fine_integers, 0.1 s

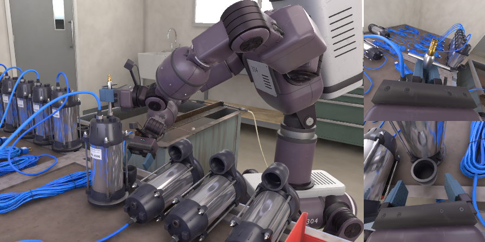R 717 82 87, 48 69 -55, 81 -58 -3, 84. L 813 169 360, 92 -40 -3, -40 -92 0, 10. Camera 768 1205 573, -19 -94 -28, -98 18 3
71710,8217,8670,-21665,-10920,-11499,8361,81336,16879,36030,20286,-4207,19651,969

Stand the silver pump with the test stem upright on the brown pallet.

71718,8219,8577,-21608,-11390,-11593,8361,81275,16863,36060,20288,-4083,19541,53
